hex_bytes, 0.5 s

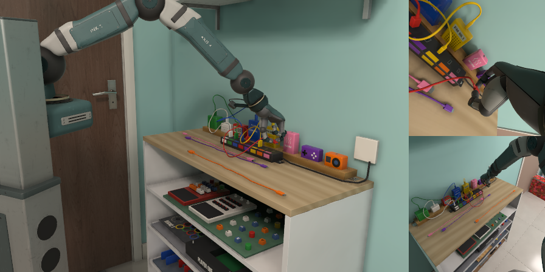R 234 302 1117, 11 97 -22, 89 1 46, 2, tips 18 34 106, 18 58 108, 6 45 63. Base. Camera 376, 0 24 97, 100 -1 0

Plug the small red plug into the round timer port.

8A88CB99A7EC7FE7DAFF0800800800800800800800800800800800800
